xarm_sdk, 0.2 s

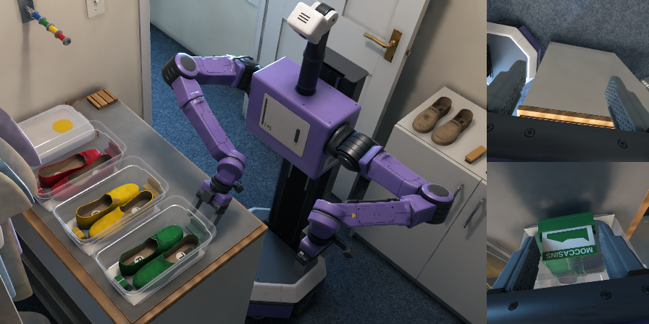R 495 19 871, 54 0 -84, -1 100 -1, 70. L 418 379 980, 0 0 -100, 100 0 0, 94. Base. Camera 1214 729 2204, -54 -43 -72, -71 70 11
right.set_servo_cartesian([494.6, 18.7, 871.3, -179.5, 33.0, -179.0])
right.set_gripper_position(637)
left.set_servo_cartesian([418.4, 378.9, 979.5, -180.0, 0.0, 89.9])
left.set_gripper_position(850)
base.move(0.0, 0.0, 0.0)

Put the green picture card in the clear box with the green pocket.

right.set_servo_cartesian([494.2, 18.7, 872.6, -179.5, 33.0, -179.0])
right.set_gripper_position(679)
left.set_servo_cartesian([418.2, 378.6, 979.7, -180.0, 0.0, 89.9])
